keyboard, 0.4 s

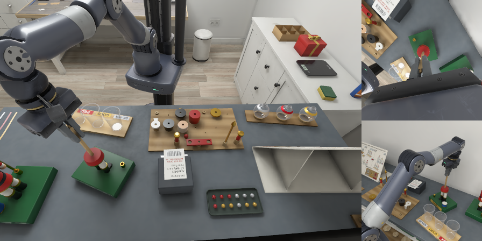R -262 401 248, 15 99 -5, -37 1 -93, 7. Base. Camera 667, 3 79 61, 100 -3 0

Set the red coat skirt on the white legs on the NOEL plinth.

> f7 w1 x7
